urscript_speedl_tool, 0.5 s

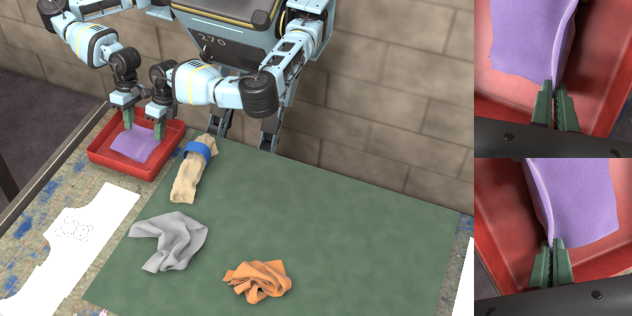R -375 1278 1258, -7 95 -31, -43 -30 -85, 3. L -279 1280 1212, -19 95 -24, 42 30 86, 5. Base. Camera 2158, -3 75 66, 100 3 0

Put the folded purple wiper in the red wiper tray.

speedl(in_tool([-0.001, -0.001, -0.001, 0.02, 0.01, 0.00]), a=5) # right
rq_move(220) # right
speedl(in_tool([0.000, 0.001, 0.000, -0.02, -0.01, 0.00]), a=5) # left
rq_move(217) # left
set_base([0.000, 0.000, 0.000])
